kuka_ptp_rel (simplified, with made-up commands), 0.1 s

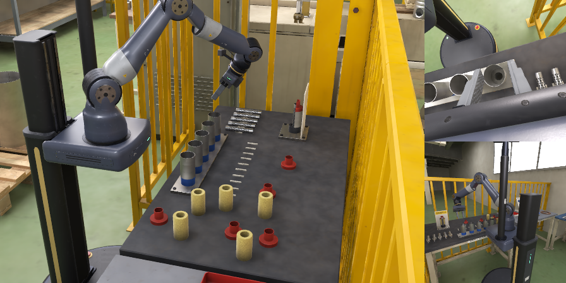R joints -37 50 68 20 90 33, 365 333 198, -57 1 -82, 1 100 0, 40. Torso joints 576. Base. Camera 813 -1412 908, -23 86 -45, 97 26 0

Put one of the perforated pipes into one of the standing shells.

PTP_REL {A1 -1.50, A2 -1.19, A3 1.21, A4 -1.94, A5 -3.60, A6 1.36}
GRIP(36.0)
